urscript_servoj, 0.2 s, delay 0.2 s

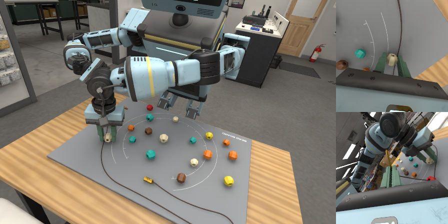R joints 84 67 -63 124 -16 20 -50, 473 -120 161, 29 96 1, 74 -22 -64, 4. L joints 129 -4 -108 55 106 -80 83, 597 -35 23, -1 1 -100, 44 -90 -1, 29. Torso joints 327. Base. Camera 961 307 475, -78 -29 -56, -42 90 11
servoj([1.4648, 1.1729, -1.0985, 2.1651, -0.2873, 0.3484, -0.8792]) # right
rq_move(247) # right
servoj([2.2534, -0.0690, -1.8781, 0.9591, 1.8546, -1.3958, 1.4424]) # left
rq_move(187) # left
set_torso([0.327])
set_base([0.000, 0.000, 0.0000])

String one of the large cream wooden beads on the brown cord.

servoj([1.4693, 1.1738, -1.0993, 2.1666, -0.2881, 0.3477, -0.8755]) # right
rq_move(255) # right
servoj([2.3932, 0.0947, -1.8162, 1.3011, 1.7981, -1.2458, 1.4170]) # left
rq_move(255) # left
set_torso([0.326])
set_base([0.000, 0.000, -0.0004])
